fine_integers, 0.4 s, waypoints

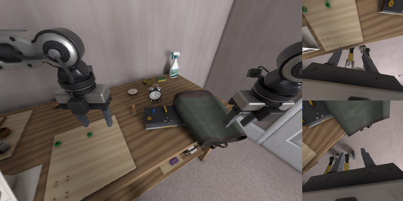R 356 -273 1050, 16 1 -99, 2 -100 -1, 50. L 344 163 1066, 0 0 -100, 0 -100 0, 61. Base. Head 0 38. Camera 126 0 1320, 79 0 -61, 0 -100 0
35629,-27334,105034,-31227,-318,-2510,4968,34373,16326,106587,31388,55,24,6114,0,0,0,17,6616

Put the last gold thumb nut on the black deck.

36598,-36834,96829,-30800,-663,-5696,5368,34367,16326,106588,31398,55,28,6114,23,4,5,36,6619
